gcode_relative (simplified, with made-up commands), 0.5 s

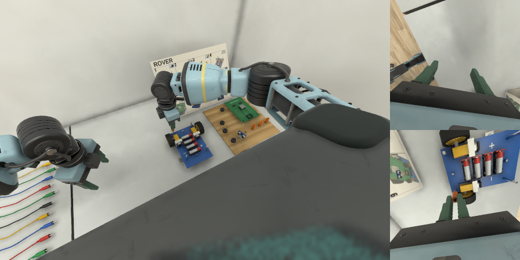R 545 -128 862, 0 0 -100, -100 0 0, 12. L 432 163 911, 1 0 -100, 88 -47 1, 78. Base. Camera 142 -34 1371, 52 -27 -81, -46 -89 0

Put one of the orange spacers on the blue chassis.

T1 G91 G1 X-0.2 Y2.9 Z0.0 A0.0 B0.0 C0.0 S0.0
